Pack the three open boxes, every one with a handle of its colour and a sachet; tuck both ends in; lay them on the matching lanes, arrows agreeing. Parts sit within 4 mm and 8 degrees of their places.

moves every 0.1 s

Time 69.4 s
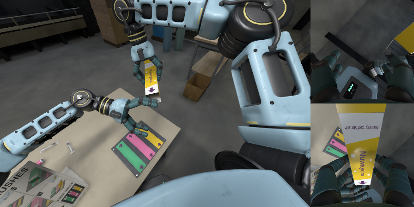C550 R496566342527595485596473504046t519469631i519531631m481531631r481469631e550517315 L495579300596526486529420553101t518559631i519442631m481441631r481559631e392576252 E480550

L501485495478494503500
L501484496476494503500
L501484497476494503500
L501483499476493504500
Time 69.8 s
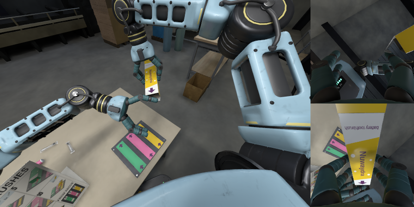C550 R496566342527595485596473504046t519469631i519531631m481531631r481469631e550517315 L495574300596525486527437572101t518559631i519442631m481441631r481559631e390572252 E480550

L502484499477494504500
L502488499483495503500
hold
hold
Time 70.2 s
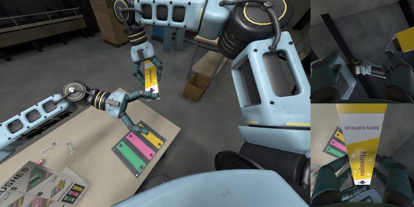C550 R496566342527595485596473504046t519469631i519531631m481531631r481469631e550517315 L495571300596526486525451583101t518559631i519442631m481441631r481559631e390568253 E480550

hold
L500500499499500500500
Lt501500501
hold
L501499499498500500500
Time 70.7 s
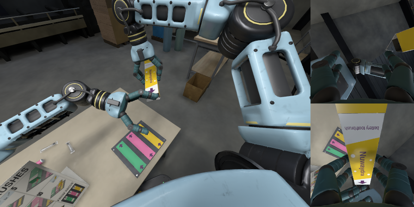C550 R496566342527595485596473504046t519469631i519531631m481531631r481469631e550517315 L495571300596526486525452584101t518559632i519442631m481441631r481559631e390568253 E480550

L501495501492498501500t501500500
L502490503486496502500
L502488505483495503500t501500499
L502490505485496502500
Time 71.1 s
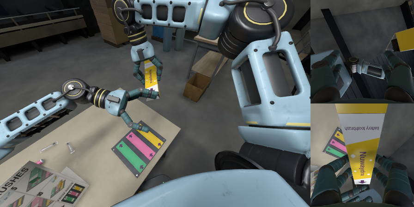C550 R496566342527595485596473504046t519469631i519531631m481531631r481469631e550517315 L496569300596525486523461589100t519558632i519442631m481441631r481559631e390566254 E480550

L501496505494498501500t501501499
L500502504505501499500
L498508504515504498500
L498511504521505497500
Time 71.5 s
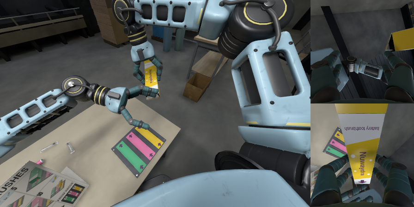C550 R496566342527595485596473504046t519469631i519531631m481531631r481469631e550517315 L495568302596525486523462589099t519557631i519442631m481441631r481559631e390566255 E480550

L497512505524506497500
L498513505526506496500t501503499
L497514505526507496500t501504499
L498514505526507496500
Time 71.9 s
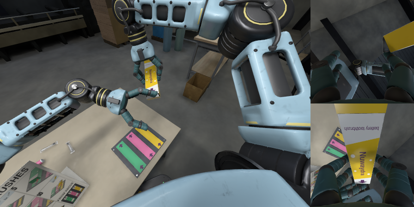C550 R496566342527595486596473504046t519469631i519531631m481531631r481469631e550517315 L495572304596525486527439575098t519557631i519442631m481441631r481559631e392571255 E480550

L498513506526507497500t501505499
L499512507526506497500
L499511508526506497500t501504499
L499509508524506496500
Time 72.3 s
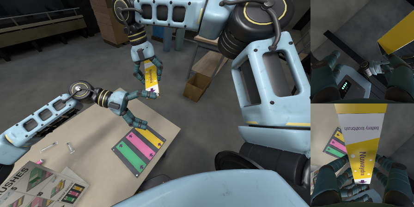C550 R496566342527595485596473504046t519469631i519531631m481531631r481469631e550517315 L494576306596526486529421553101t519560631i519442631m481441631r481559631e393575255 E480550

L498503505518505497500
L498498500512502498500
L499497496512500499500
L501500494515498498500t500499500e493501491
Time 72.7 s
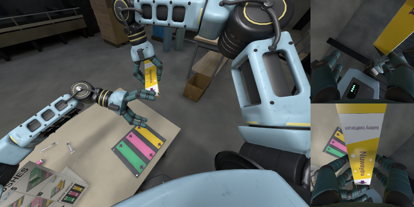C550 R496566341527595485596473504046t519469631i519531631m481531631r481469631e550517315 L493577307596525487529412538103t520562630i519442631m481441631r481559631e394577255 E480550

L502504494517498498500t499498501
L503508496516498498500
L503510497514498499500t499498501
L504511499513498499500
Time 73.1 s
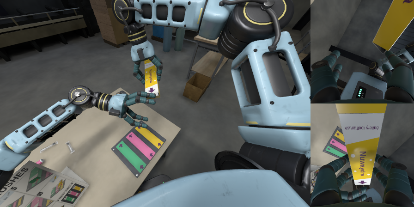C550 R496566341527595485596473504046t519469631i519531631m481531631r481469631e550517315 L494578306597525493526406523101t519560631i519442631m481441631r481559631e392578252 E480550

L504510501512498499500t500499500
L503509503511499500500
L503508505511499500500
L502508507510499500500
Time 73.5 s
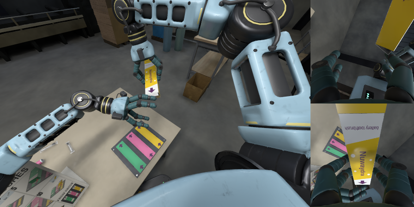C550 R496566341527595485596473504046t519469631i519531631m481531631r481469631e550517315 L495581307597525498525404512100t519559631i519442631m481441631r481559631e393580251 E480550

L502506508
L501503509504499500500
L501501509
L500500508
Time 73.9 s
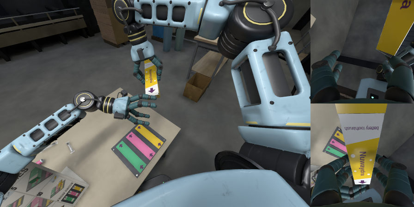C550 R496566342527595485596473504046t519469631i519531631m481531631r481469631e550517315 L495583310597525500525403506101t518559631i519442631m481441631r481559631e394581251 E480550

hold
L500499501
L497500491
L495501481
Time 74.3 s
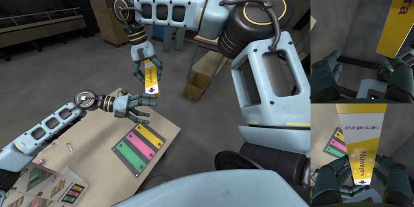C550 R496566342527595485596473504046t519469631i519531631m481531631r481469631e550517315 L495583311597525500525403505101t518559631i519442631m481441631r481559631e394581252 E480550

L493502475
L493501475
L495501481
hold
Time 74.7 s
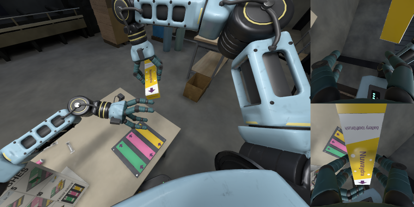C550 R496566342527595485596473504046t519469631i519531631m481531631r481469631e550517315 L493583304597525501525403506101t519559631i519442631m481441631r481559631e390581246 E480550

hold
hold
hold
hold
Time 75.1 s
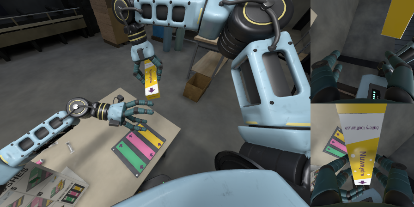C550 R496566342527595485596473504046t519469631i519531631m481531631r481469631e550517315 L492584303597525501525403506101t519559631i519442631m481441631r481559631e390581245 E480550

R502498493500499500500 L488495498506497495500
R503497488499498500500 L475491498511495490500
R503495484499497500500 L465488501513493486500
R503495483498496500500 L463488505512493484500
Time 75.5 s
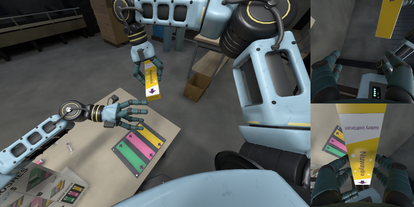C550 R497565339527595485596473506046t519469631i519531631m481531631r481469631e551516315 L487582303598518506518402499101t519559631i519442631m481441631r481559631e388583239 E480550

R503495483498496499500 L466489513509494483500
R504495483498496499500 L470491519506495482500
R504495484498496500500e503493496 L474492525503496482500
R504495484498496500500e504490494 L478492527502496482500
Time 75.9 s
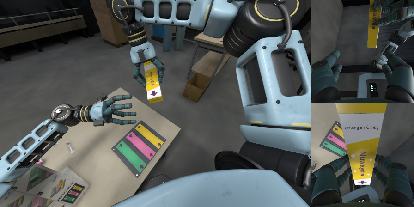C550 R497564335528595484596473511046t519469631i519531631m481531631r481469631e553515315 L477578309599500512501400492101t519559631i519442631m481441631r481559631e389588234 E480550

R504495483498496500500e503489493 L482492529501497482500
R504495482498496500500e503490493 L487491530501497483500
R504494482498496500500e503492494 L490491531501496484500
R504495482498496500500 L493490533501496484500
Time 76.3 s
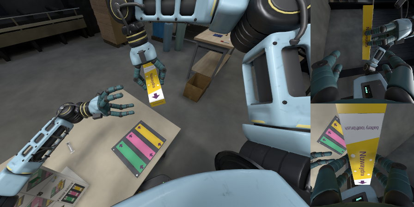C550 R498563330529594484595473515046t519469631i519531631m481531631r481469631e555512312 L472575318597482515483402490101t519559631i519442631m481441631r481559631e394593237 E480550

R504495483498496499500 L493491533501496485500
R504495483498496499500 L493490534501496484500
R504495483498496499500 L495491533501496485500
R504494482498496500500 L497490533501496484500
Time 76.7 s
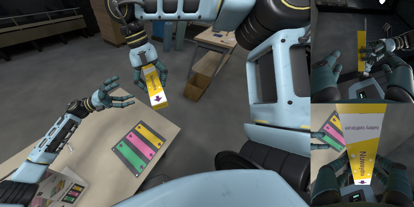C550 R499561325531594483594473520046t519469631i519531631m481531631r481469631e556510311 L469572328592466518468406488101t519559631i519442631m481441631r481559631e402597243 E480550

R504495482498496500500 L501488532502496484500
R504495482498496500500 L505487533502496484500
R504495483498496500500 L507486533502496484500
R504495483498496500500 L509486533502496484500
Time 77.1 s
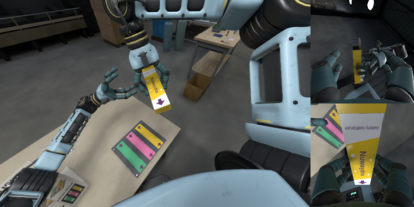C550 R500560320531593483593473524046t519469631i519531631m481531631r481469631e557509310 L469568339585451520453413485101t519559631i519442631m481441631r481559631e411599252 E480550

R503495483498496500500 L512484531500497483500
R503495484498497500500 L516482529498499482500
R503496486498497500500 L521479525495502481500
R503496489 L524477521494504482500
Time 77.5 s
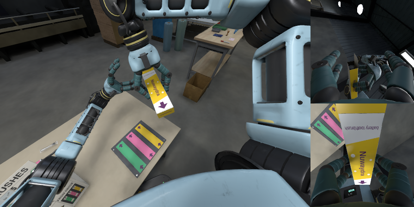C550 R501559315532593483592474528046t519469631i519531631m481531631r481469631e559509310 L472563348574436522438423485101t519559631i519442631m481441631r481559631e422599260 E480550

R502497491499498500500 L522479516494504484500
R501498493 L518484511495504488500
L511490506
L505495502498501496500
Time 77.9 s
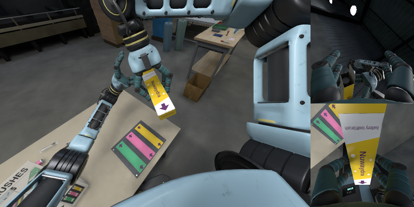C550 R501558313532593482592474530046t519469631i519531631m481531631r481469631e559508309 L478558353565427522427432492101t519559631i519442631m481441631r481559631e430597265 E480550

hold
Ri501486497m501487498
L500499498
hold
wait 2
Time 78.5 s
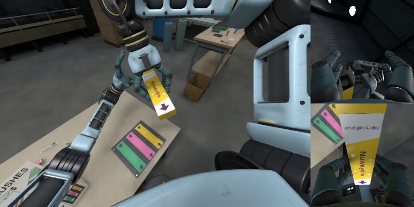C550 R501558313532593482592474530046t519469631i519531631m481531631r481469631e559508309 L478557353564427523426433492101t519559631i519442631m481441631r481559631e431597265 E480550

hold
L499499498
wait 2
L500491499497502499500
L500483499494504499500
L500477499493505499500
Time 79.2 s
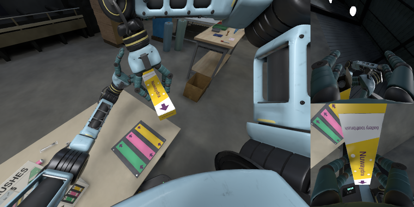C550 R501558313532593482592474530046t519469631i519531631m481531631r481469631e559508309 L478555354564427524425433496101t519559631i519442631m481441631r481559631e430597264 E480550

L499477497494504499500
L499480496496503499500
L499485495
L500489492e493500497
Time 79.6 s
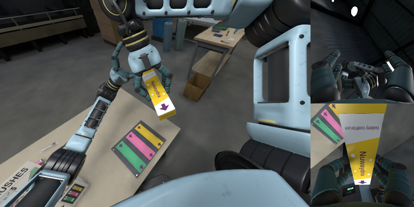C550 R501558313532593482592474530046t519469631i519531631m481531631r481469631e559508309 L478549353564428525425434502101t519559631i519442631m481441631r481559631e428597264 E480550

L501493490e493502495
L502496489e494503494
L502499489
L503500489
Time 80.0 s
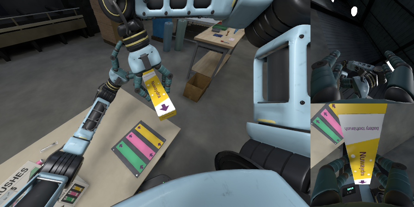C550 R501558313532593482592474530046t519469631i519531631m481531631r481469631e559509309 L478548351564428526425434502101t519559631i519442631m481442631r481559631e426598262 E480550

L504501490500500500500
L504501491
L503502492m500499500
L503502493
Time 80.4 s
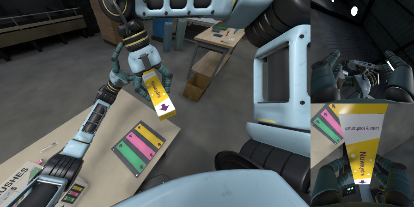C550 R501558313532593482592474530046t519469631i519531631m481531631r481469631e559508309 L479549348564428526425434502101t519559631i519442631m481441631r481559631e426599260 E480550

L503503494499501499500m500499500
L503505498495506498500
L504508502490512496500
L505511505486517494500
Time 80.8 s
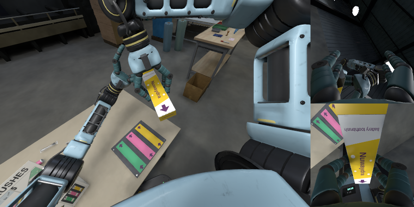C550 R501558313532593482592474530046t519469631i519531631m481531631r481469631e559508309 L480551349564428526424436510101t519559631i519442631m481442631r481559631e426600260 E480550

L506512507484519493500
L507512507483520493500
L507512507482520493500
L508513506482521493500
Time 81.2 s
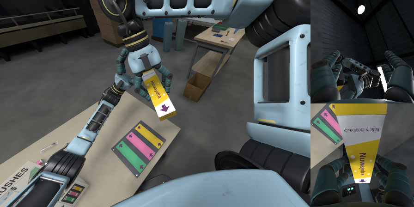C550 R501558313532593483592474530046t519469631i519531631m481531631r481469631e559508309 L482555351564427526424446535101t519559631i519442631m481441631r481559631e427598262 E480550

L509513505482521493500
Ri501486497m501486497 L509513503482520493500
L510513502482520493500
L510513501482520493500
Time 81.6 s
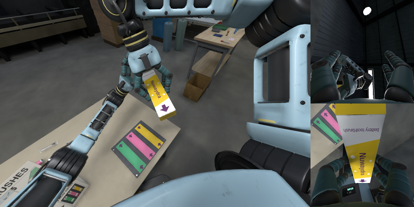C550 R501558313532593483592474530046t519469631i519531631m481531631r481469631e559508309 L485559353564427525431460560101t519559631i519442631m481441631r481559631e429597264 E480550

L511513500482520493500
L511512498482520493500
L512512496483519493500
L511509495485517494500
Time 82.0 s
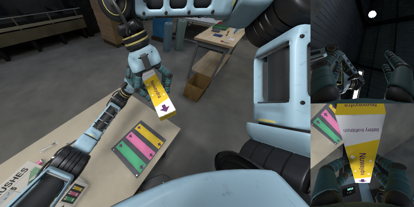C550 R501558313532593483592474531046t519469631i519531631m481531631r481469631e559508309 L488563353564427526442477579101t519559631i519442631m481441631r481559631e431596265 E480550

L509507494489513496500
L504502493496505499500
L500497492504496502500
L496493491510489504500m500498499
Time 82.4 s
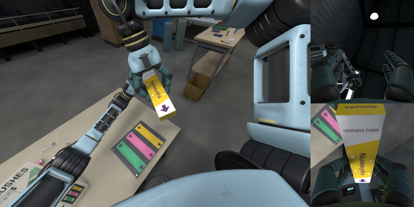C550 R501558313532593483592474530046t519469631i519531631m481531631r481469631e559508309 L490564351564428526446481582101t519559631i519442631m481445632r481559631e431597265 E480550

L493490490514484505500
L492489490517482506500m500494498
L491489490518480507500m500492498
L492488490518480507500m500490498
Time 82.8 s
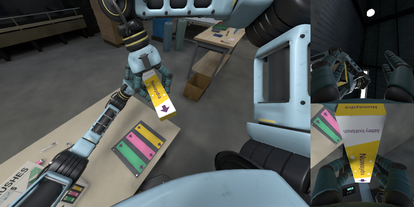C550 R501558313532593483592474530046t518469631i519531631m481531631r481469631e559508309 L488562349564428526434465566101t519559631i519442631m481448632r481559631e429599262 E480550

L492489490518480507500m500489497
L493489489518481507500m500488497
L494489488518481507500m500487497
L494490487518481506500m500487497
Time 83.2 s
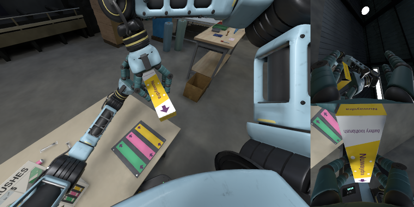C550 R501558313532593483592474530046t518469631i519531631m481531631r481469631e559508309 L485559347564428526426449544101t519559631i519442631m481441631r481559631e428601260 E480550

L495491487517482506500m500488497
L496497492512486504500
L498502497508491503500m500500499
L499503501510494503500m500506502
